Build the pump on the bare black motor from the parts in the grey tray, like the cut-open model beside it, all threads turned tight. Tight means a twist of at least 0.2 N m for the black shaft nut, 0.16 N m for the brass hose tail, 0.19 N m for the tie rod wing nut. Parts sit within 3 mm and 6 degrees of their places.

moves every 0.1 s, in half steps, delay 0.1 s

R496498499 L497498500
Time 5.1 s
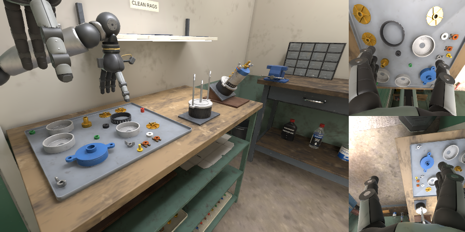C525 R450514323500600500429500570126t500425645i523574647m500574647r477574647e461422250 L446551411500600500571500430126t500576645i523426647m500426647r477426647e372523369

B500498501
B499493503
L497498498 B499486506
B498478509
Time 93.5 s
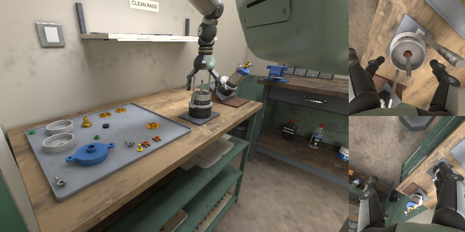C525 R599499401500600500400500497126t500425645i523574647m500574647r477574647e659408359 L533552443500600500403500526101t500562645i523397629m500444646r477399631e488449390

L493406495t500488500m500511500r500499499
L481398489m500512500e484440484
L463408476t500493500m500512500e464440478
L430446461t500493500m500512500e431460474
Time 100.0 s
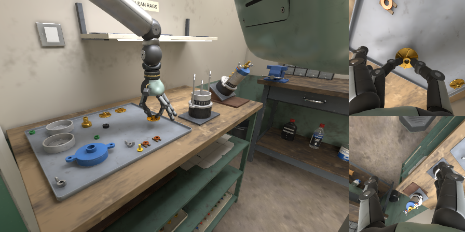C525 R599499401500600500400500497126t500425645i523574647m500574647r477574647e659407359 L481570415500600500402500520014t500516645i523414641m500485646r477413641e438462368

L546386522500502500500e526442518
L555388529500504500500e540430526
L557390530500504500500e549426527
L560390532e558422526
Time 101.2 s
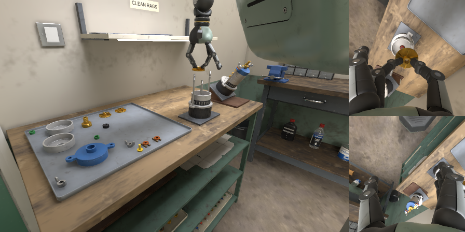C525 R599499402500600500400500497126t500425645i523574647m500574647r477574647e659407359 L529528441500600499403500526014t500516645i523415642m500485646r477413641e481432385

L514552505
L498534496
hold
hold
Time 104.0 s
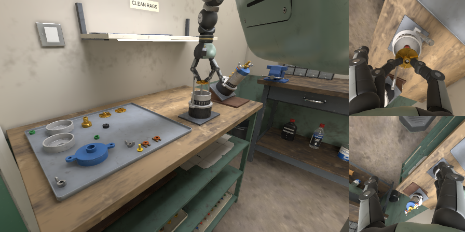C525 R599499401500600500400500497126t500425645i523574647m500574647r477574647e659407359 L533541443500600500403500526014t500516645i523415642m500485646r477413641e488443389

hold
hold
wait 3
L495496497
hold
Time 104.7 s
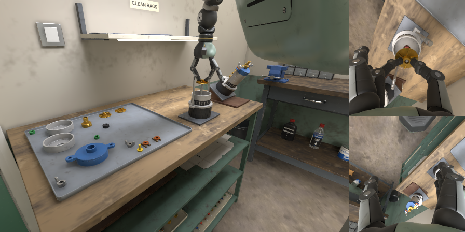C525 R599499401500600500400500497126t500425645i523574647m500574647r477574647e659407359 L533541443500600500403500526014t500516645i523415642m500485646r477413641e487442389

L498498496
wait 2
L500500497
L498504496
L498504499
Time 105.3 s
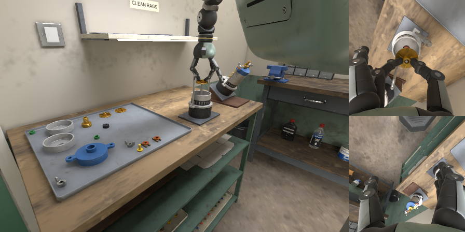C525 R599499401500600500400500497126t500425645i523574647m500574647r477574647e659407359 L532541442500600500403500526014t500516645i523415642m500485646r477413641e487442389

L498502499
hold
L497500498
L496500495
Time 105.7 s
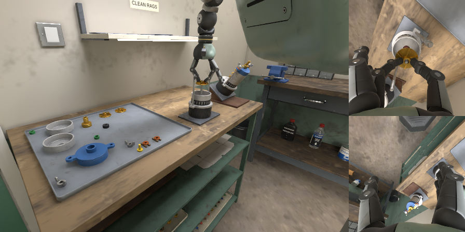C525 R599499401500600500400500497126t500425645i523574647m500574647r477574647e659407359 L532542443500600500403500526014t500516645i523415642m500485646r477413641e487443389

hold
hold
L500498497
L500500497
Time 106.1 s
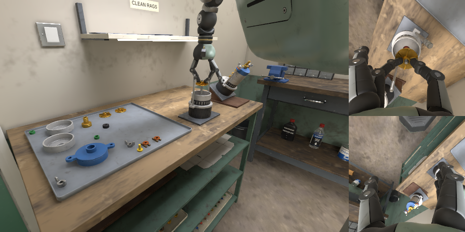C525 R599499401500600500400500497126t500425645i523574647m500574647r477574647e659407359 L532542442500600500403500526014t500516645i523415642m500485646r477413641e486443389

L500502497
hold
hold
hold
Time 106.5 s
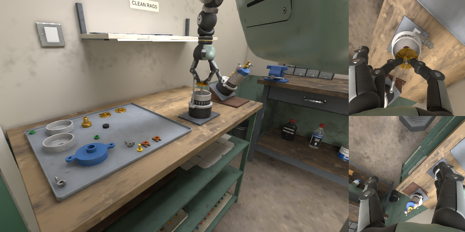C525 R599499401500600500400500497126t500425645i523574647m500574647r477574647e659407359 L532543442500600500403500526014t500516645i523415642m500485646r477413641e487443389

L498516496
L498534496
L498550496
L498554496
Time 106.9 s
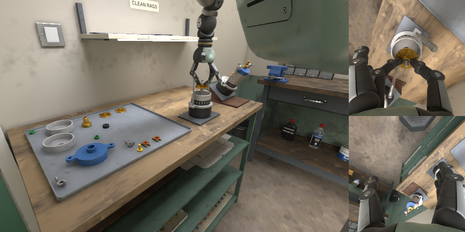C525 R599499401500600500400500497126t500425645i523574647m500574647r477574647e659407359 L532547442500600500403500526014t500516645i523415642m500485646r477413641e487446390

L498544496
L498528496
L498512496
hold
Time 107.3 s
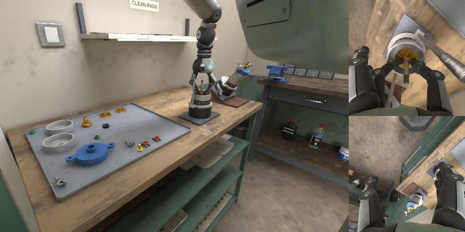C525 R599499401500600500400500497126t500425645i523574647m500574647r477574647e659407358 L532556443500600500403500526014t500516645i523415642m500485646r477413641e488452391

hold
hold
hold
L498500496500498500500t500496499m500506498r500496497
L498500496500496500500t500499500m500502500r500499499
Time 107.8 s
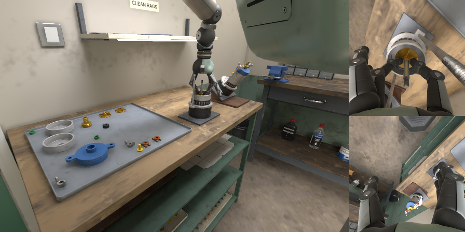C525 R599499401500600500400500497126t500425645i523574647m500574647r477574647e659407359 L532557443500600500403500526014t500516645i523415642m500485646r477413641e488452391

L498500496500494500500t500501500m500499500r500499500
L498500496500494500500
L498500496500498500500t500501500m500499500
L498498496500504500500t500502500m500499500
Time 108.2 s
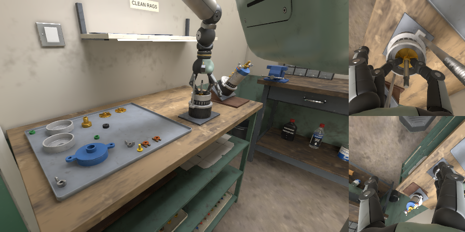C525 R599499401500600500400500497126t500425645i523574647m500574647r477574647e659407359 L532557442500600500402500522016t500517645i523415642m500483647r477414642e488452391

L500494497500506500500t500504500i500499499m500497500
L500488497500506500500t500508500i500493496m500494500r500494496
L497474498i500488492r500490493
L497456498t500504500i500487491m500497500
